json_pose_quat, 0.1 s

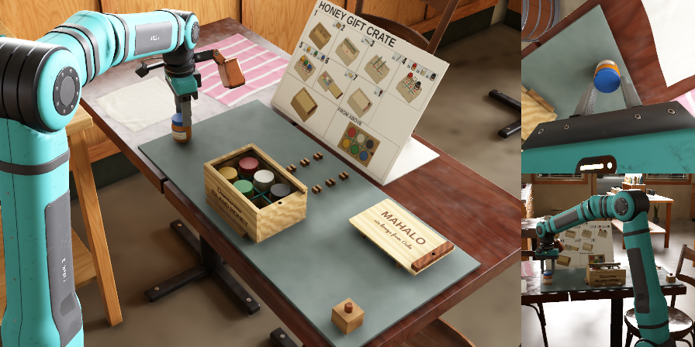R 703 212 75, 0 0 -100, 56 83 0, 42. Camera -256 -649 934, 65 43 -63, 56 -83 1
{"arm": {"position": [0.703, 0.212, 0.075], "rotation": [0.001, 0.290, 0.957, -0.001], "gripper": 0.042}}

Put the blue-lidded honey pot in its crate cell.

{"arm": {"position": [0.694, 0.192, 0.115], "rotation": [0.002, 0.226, 0.974, 0.000], "gripper": 0.032}}
